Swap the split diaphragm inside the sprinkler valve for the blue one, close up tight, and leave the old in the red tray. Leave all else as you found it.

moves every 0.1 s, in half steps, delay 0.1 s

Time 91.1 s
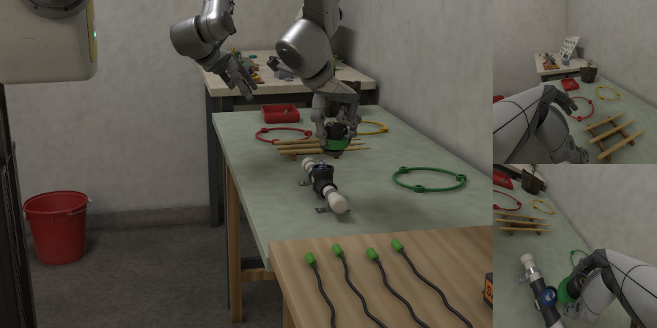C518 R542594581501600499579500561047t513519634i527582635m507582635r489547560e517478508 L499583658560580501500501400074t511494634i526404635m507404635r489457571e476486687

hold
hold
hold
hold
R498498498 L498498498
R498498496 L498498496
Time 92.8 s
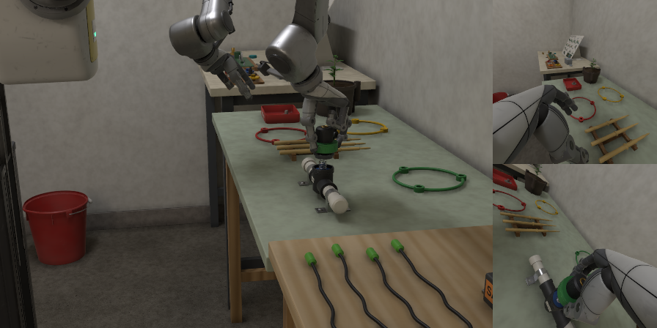C518 R537597585500600499579500561047t513519634i527582635m507582635r489547560e519483510 L498583659561579502503500400074t511494634i526404635m507404635r489457571e475486689

R498524498
R498528498
R498524498
R498518500
R496516498
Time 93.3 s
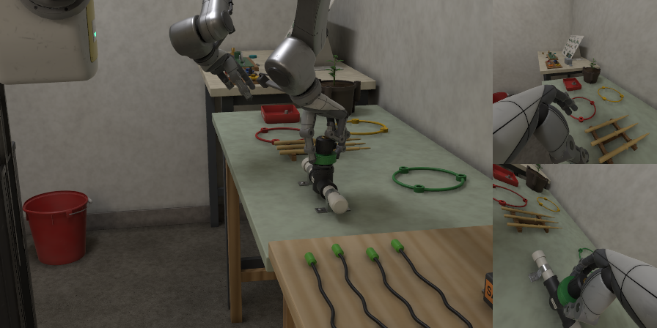C518 R537604585500600500579500561047t513519634i527582635m507582635r489547560e520489511 L498583659561579502503500400074t511494634i526404635m507404635r489457571e475486689

R498514498
R498508500
hold
hold
hold
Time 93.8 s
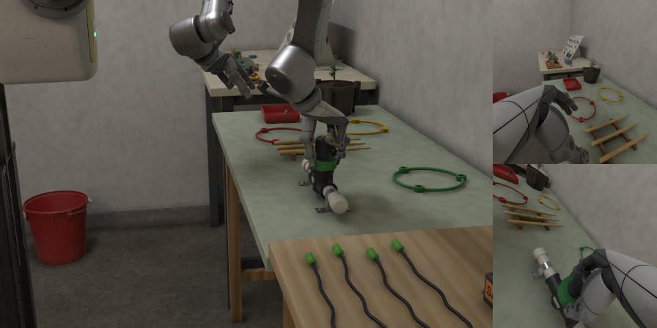C518 R537607585500600500579500561047t513519634i527582635m507583635r489547560e520491511 L498583659561579502503500400074t511494634i526404635m507404635r489457571e475486689

R496500498
R494500498
Rt512553477i495470492
hold
hold
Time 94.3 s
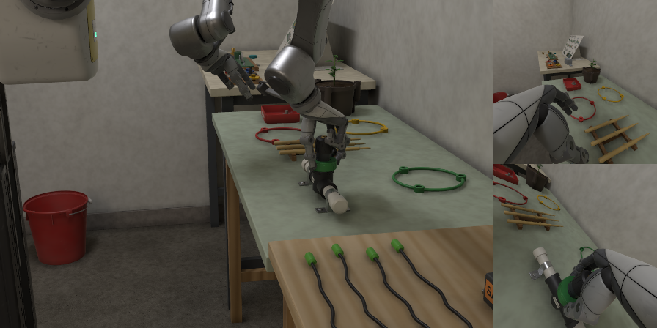C518 R537607585501600500579499561047t513519634i526582635m507583635r489547560e520492510 L498583659561579502503500400074t511494634i526404635m507404635r489457571e475486689

hold
hold
R496498498
R498498500
hold
R500498500
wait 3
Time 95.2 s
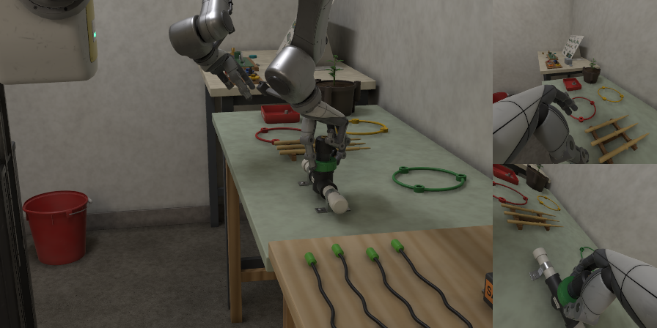C518 R537607585501600500579499561047t513519634i526582636m507582635r489547560e520492511 L498583659561579502502500400074t511494634i526404635m507404635r489457571e475486689

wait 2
R498498500498542502500e503516526
R498498500500586502500
R498498500500602500500
R498498500498604500500e501542564
R498498500498604500500
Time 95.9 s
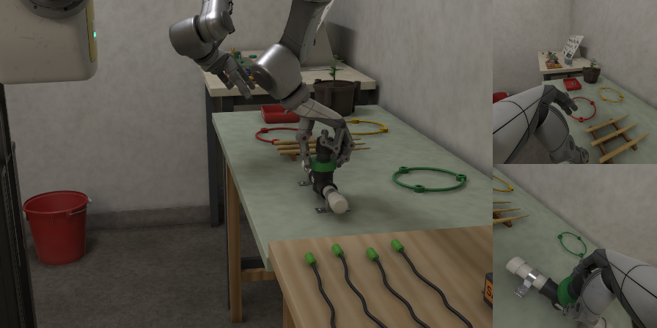C518 R537607585500600501600500507047t513518634i526582636m507582635r489547560e521498516 L498583659561579502503500400074t511494634i526404635m507404635r489457571e475486689

R498498500498604500500
R498498500500604500500
R498498500500604500500
R498498500500604502500
R498498500500604502500
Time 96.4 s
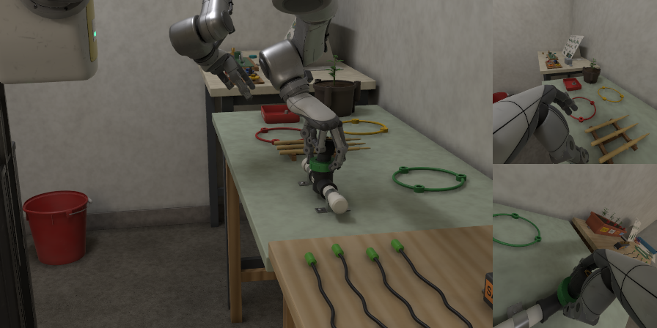C518 R537607585501600500562499422047t513519634i526582636m507582635r489547560e519510532 L498583659561579502503500400074t511494634i526404635m507404635r489457571e475486689

R498498498502604500500
R498498498502604500500
R498498498502604500500e489534523
R498498500502604500500
R496498500502604498500
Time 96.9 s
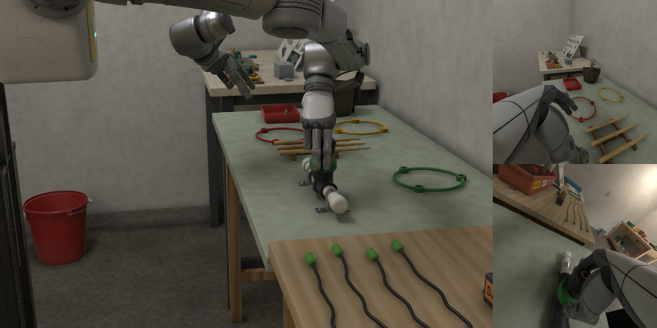C518 R537607585500600499461499408047t513519634i526582636m507582635r489547560e516524540 L498583659561579502503500400074t511494634i526404635m507404635r489457571e475486689

R496498498502602498500
R496500498502602498500
R496500498502602498500
R496500498504602498500
R496500498504602498500
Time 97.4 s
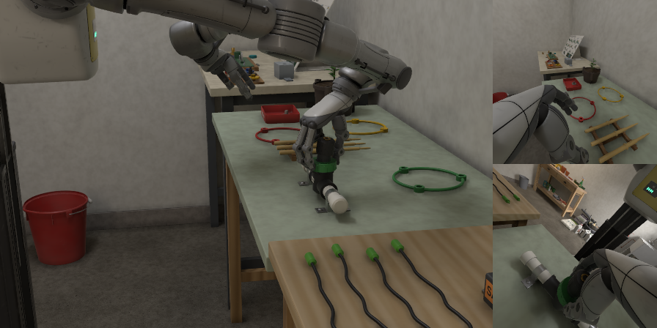C518 R537607585500600498405500470047t513518634i526582636m507582635r489547560e515531533 L498583659561579502502500400074t511494634i526404635m507404635r489457571e475486689

R496500500502602498500
R496500500502602498500i497472492m499472489
R496500500502602496500
R496500500502602496500
R496500498502602496500
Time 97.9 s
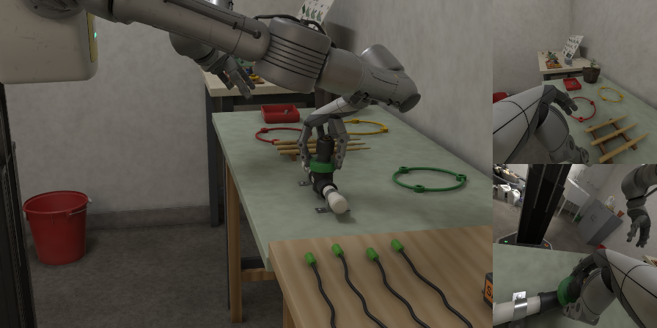C518 R537607585499600499427500568047t513518634i527581635m507582635r489547560e513540502 L498583659561579502502500400074t511494634i526404635m507404635r489457571e475486689

R496500498502596496500
R496500500502560498500
hold
R496498500500502498500
hold
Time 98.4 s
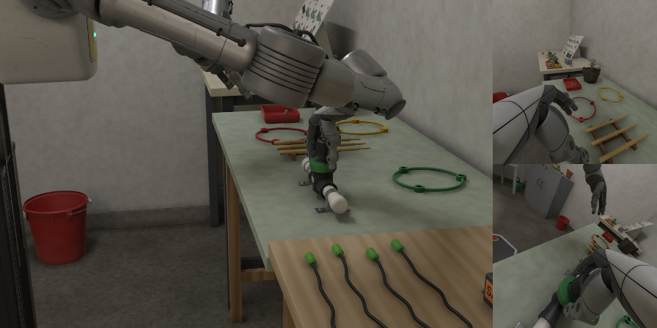C518 R537607585499600500465499594047t513518634i527581635m507582635r489547560e509541489 L498583659561579502503500400074t511494634i526404635m507404635r489457571e475486689

Rt508542486i497479495m499479493
Rt503515498i499493499m500492498
R496500500t500499500i500501500m501500500
R496500500498498498500m501501500
R498500500498490498500i500501500
R498500498498452498500t500501500i500501500m500501500
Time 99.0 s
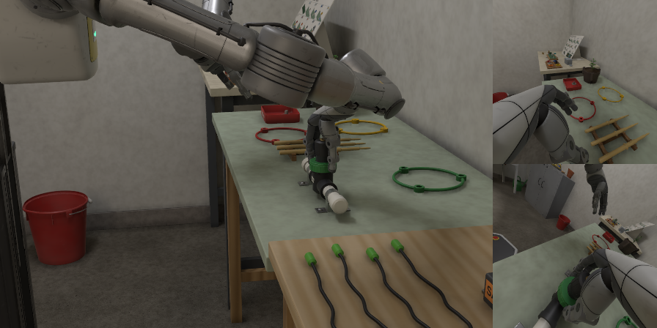C518 R537607585500600500462500592052t513515634i527583636m507584635r489547560e510541490 L498583659561579502503500400074t511494634i526404635m507404635r489457571e475486689

R498498498498412500500t500499499i500503500m500502500
R498498502498392500500t499495499i499506500m500506500r500499503
R498496502498390500500t499492500i499509500m500510500r500497507
R498496502498388500500t499494500r500497507
R498496500498388500500t500498501i500503500m500504500r500498507
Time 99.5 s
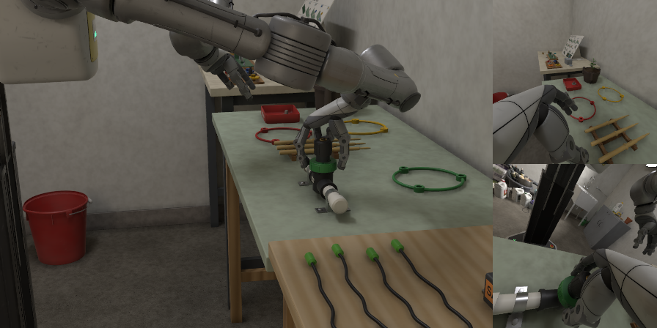C518 R537608585501600501406500534066t512510634i526591636m507592635r489545565e514538510 L498583659561579502503500400074t511494634i526404635m507404635r489457571e475486689

R498496500496388500500t500502500i500499500m500499500r500499505
R498496500496388500500
R498496500496388500500m500497500
R498496498496388498500
R498496498498388498500
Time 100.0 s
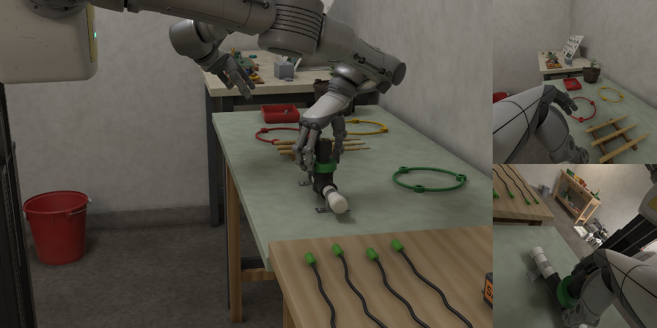C518 R537608585500600501423500436065t512510634i526592636m507592635r489543571e515530535 L498583659561579502503500400074t511494634i526404635m507404635r489457571e475486689

R500498496498388498500
R500498498498388500500
R498496498498390500500
R498496498498390500500
R498498498500390500500
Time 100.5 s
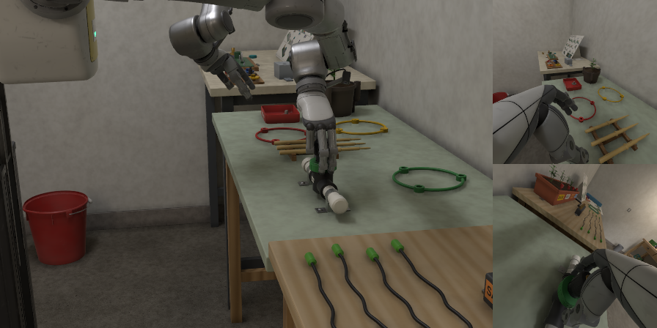C518 R537607585500600500527500404065t512510634i526591636m507591635r489543571e518515538 L498583659561579502503500400074t511494634i526404635m507404635r489457571e475486689

R498498498500390500500
R498496498500390500500
R498496498500390500500
R498498498500390500500
R498498498500390500500
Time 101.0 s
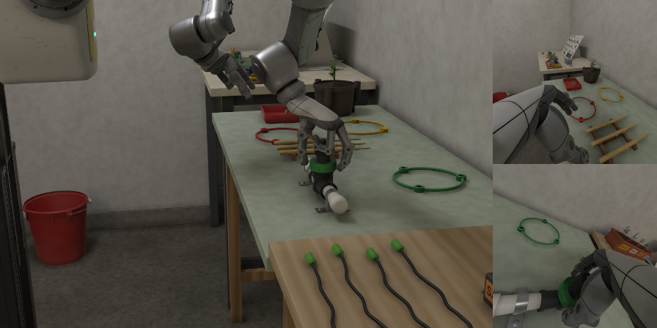C518 R537607585500600499597499475065t512510634i526591636m507591635r489543571e520500527 L498583659561579502502500400074t511494634i526404635m507404635r489457571e475486689

R498498496500392500500
R498498496500392502500
R498498498500398502500
R498496498502436500500e497476478
R500496498
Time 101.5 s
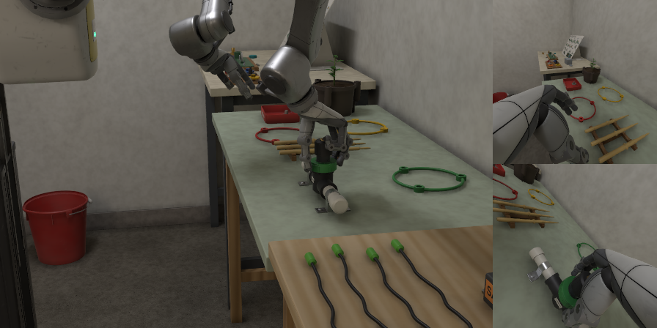C518 R537608585501600498581500558065t512510634i526591636m507591635r489543571e520491516 L498583659561579502502500400074t511494634i526404635m507404635r489457571e475486689

hold
hold
hold
hold
hold
R500500498500500500500
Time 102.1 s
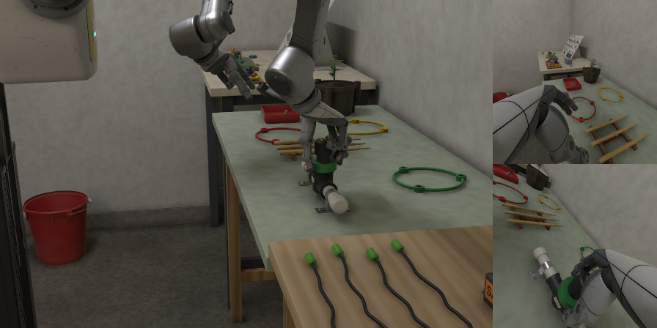C518 R537607585501600500579500561065t512510634i526591636m507591635r489543571e520489514 L498583659561579502503500400074t511494634i526404635m507404635r489457571e475486689

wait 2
R498498500
hold
Rt501504500i500497500m500497500
Rt501507500i500493500m500493500
R498496498t502510500i500490500m500490500
R498496500500502500500t502511501i500489500m500489500
